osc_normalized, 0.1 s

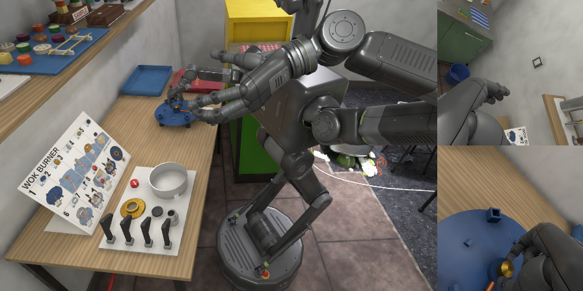R 238 -616 81, -2 0 -100, 94 -35 -2, 13, tips 14 27 124, 15 67 126, 7 45 63, -10 42 56, -22 42 51. L 377 216 684, 68 -72 -16, -64 -68 36, 96, tips 15 12 123, 21 -106 124, 4 -106 125, -13 -107 122, -28 -104 102. Base. Camera 527 593 901, -30 -67 -68, -91 42 -1

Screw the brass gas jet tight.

[0.000, 0.000, 0.000, -0.001, 0.003, 0.297, 0.71, 0.000, 0.000, 0.000, 0.000, 0.000, 0.000, 0.000, -0.006, 0.006, 0.000, -0.006, 0.006, 0.000, 0.000, 0.000, 0.000, 0.000, 0.000, 0.000, 0.000, 0.000, -1.00, 0.000, 0.000, 0.000, 0.000, 0.000, 0.000, 0.000, 0.000, 0.000, 0.000, 0.000, 0.000, 0.000, 0.000, 0.000, 0.000, 0.000, 0.000]
